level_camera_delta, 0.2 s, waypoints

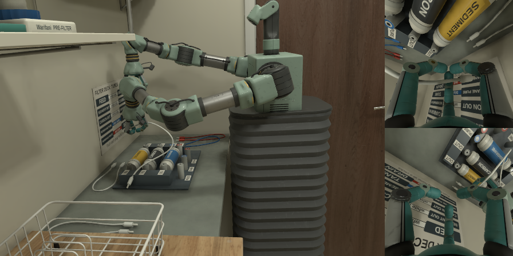R -277 237 1501, 0 100 0, -5 0 -100, 32, tips 0 -25 133, 21 12 133, -21 12 133. L -280 387 1387, -10 90 41, -49 32 -81, 5, tips 0 10 132, 10 -6 134, -9 -5 133. Base. Camera 552, -2 27 96, 100 6 0

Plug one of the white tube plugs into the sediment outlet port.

R500500500500500500501t500500500i500500500m500500500 L493484462490509511501t500500500i499500499m500500500 B500500500
